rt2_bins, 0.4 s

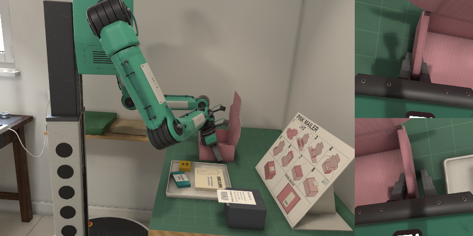R 541 -45 24, 44 -10 -89, -20 -98 1, 29. L 590 182 23, 40 -8 -91, -20 -98 0, 10. Base. Camera 134 -1263 577, 16 94 -29, 99 -15 5

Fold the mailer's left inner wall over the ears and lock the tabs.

0 128 128 128 128 128 128 189 128 128 123 128 121 128 236 128 128 128
